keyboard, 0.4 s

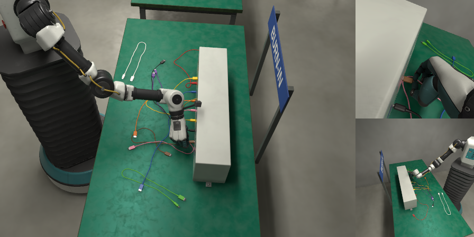R 85 1305 778, 34 94 -7, -15 -2 -99, 0, tips 15 37 106, 19 51 108, 6 44 68, -10 41 61, -21 40 55. Base. Camera 1344, 3 82 57, 100 -3 0

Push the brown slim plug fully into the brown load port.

> d1 r1 i1 thumb 0 2 -2 index 1 -2 -2 ring 1 1 -2
